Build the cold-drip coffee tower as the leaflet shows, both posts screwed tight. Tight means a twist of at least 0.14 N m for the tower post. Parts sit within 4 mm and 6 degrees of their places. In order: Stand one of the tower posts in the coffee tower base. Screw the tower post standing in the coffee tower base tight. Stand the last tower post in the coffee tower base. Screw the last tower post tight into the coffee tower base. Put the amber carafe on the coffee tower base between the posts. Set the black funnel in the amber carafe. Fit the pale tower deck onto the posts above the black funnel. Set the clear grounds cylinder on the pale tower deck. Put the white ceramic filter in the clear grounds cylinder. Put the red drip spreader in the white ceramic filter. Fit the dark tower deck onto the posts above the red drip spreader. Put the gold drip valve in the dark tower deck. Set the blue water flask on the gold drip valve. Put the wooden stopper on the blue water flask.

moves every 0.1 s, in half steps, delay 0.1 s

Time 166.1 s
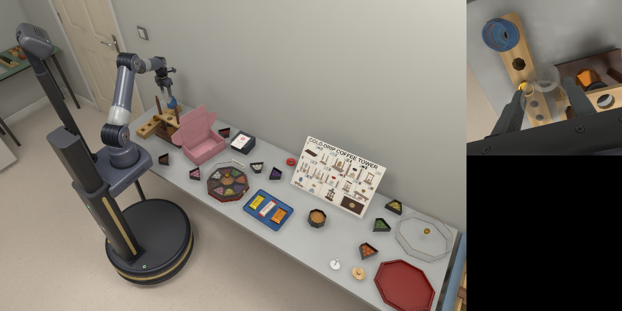C547 R380809674500600500581500441053e358708604

R532468408
R513468403498502500500
R500466398
R491470398
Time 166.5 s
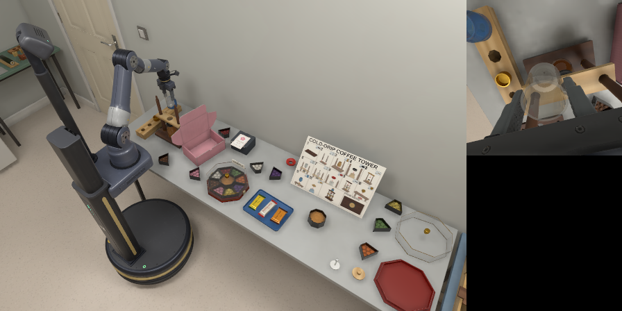C547 R385802654500600500580500440053e360697591

R491488419500502500500
R495506444
R498518471
R498522487
